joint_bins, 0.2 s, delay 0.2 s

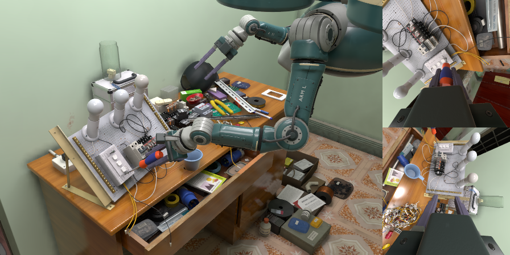R joints 52 8 -57 88 -137 64 127, 439 96 431, 43 57 -69, 75 19 63, 42. L joints -14 21 32 93 -138 45 36, 344 452 279, 73 17 -66, -67 40 -63, 25. Torso joints 684. Camera -317 1025 909, 56 -65 -51, -75 -66 0

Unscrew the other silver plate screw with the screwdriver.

128 128 128 128 128 128 128 135 114 156 105 127 125 104 76 0 128
